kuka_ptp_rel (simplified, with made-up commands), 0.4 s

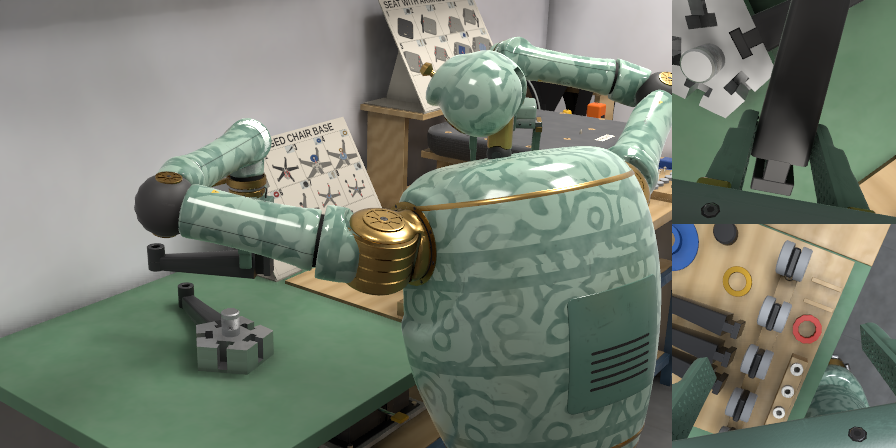R joints 156 62 -114 115 148 -123 131, 477 -330 273, 18 -14 -97, -64 -77 0, 110. L joints 121 52 -95 109 138 -113 -39, 515 240 159, 1 -1 -100, 73 -69 2, 39. Torso joints 177. Base. Camera -883 977 758, 79 -52 -32, -55 -83 0

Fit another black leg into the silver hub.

R: PTP_REL {A1 -0.06, A2 -0.01, A3 0.01, A4 -0.05, A5 -0.04, A6 0.02, A7 -0.05}
L: PTP_REL {A1 0.10, A2 15.19, A3 -0.94, A4 -0.10, A5 -1.13, A6 -2.95, A7 0.49}
L: GRIP(28.9)
